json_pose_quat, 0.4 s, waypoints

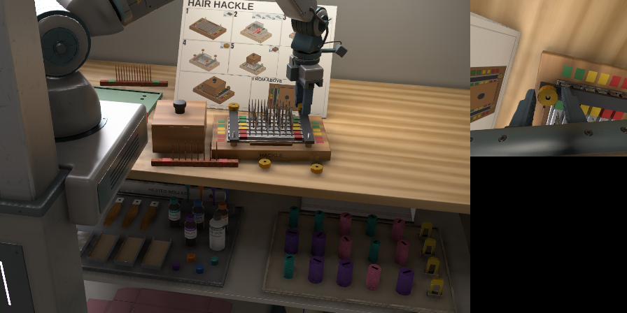R 539 -422 67, 1 0 -100, -90 -44 -1, 36. Base. Camera -883 -466 716, 86 13 -49, 16 -99 2
{"arm": {"position": [0.539, -0.422, 0.067], "rotation": [0.002, -0.849, 0.529, -0.003], "gripper": 0.036}, "base": [0.000, 0.000, 0.000]}

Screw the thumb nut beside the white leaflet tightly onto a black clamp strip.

{"arm": {"position": [0.540, -0.421, 0.066], "rotation": [0.001, -0.850, 0.527, -0.002], "gripper": 0.000}}
